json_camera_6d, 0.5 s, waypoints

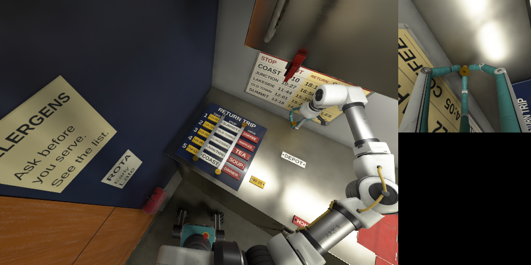R 521 -50 894, 10 32 94, -100 5 8, 23, tips 0 -17 199, 15 9 199, -16 9 199. Base. Camera 820, -1 -45 -89
{"arm": {"position": [0.521, -0.050, 0.894], "rotation": [0.020, 0.947, -0.321, -0.995, 0.049, 0.084], "gripper": 0.023, "thumb": [0.000, -0.017, 0.199], "index": [0.015, 0.009, 0.199], "middle": [-0.016, 0.009, 0.199]}, "base": [0.000, 0.000, 0.000]}

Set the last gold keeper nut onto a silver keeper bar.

{"arm": {"position": [0.443, -0.079, 0.863], "rotation": [0.804, 0.517, -0.292, -0.585, 0.775, -0.238], "gripper": 0.008, "thumb": [0.000, -0.012, 0.197], "index": [0.008, 0.004, 0.197], "middle": [-0.008, 0.005, 0.196]}, "base": [0.000, 0.000, 0.000]}
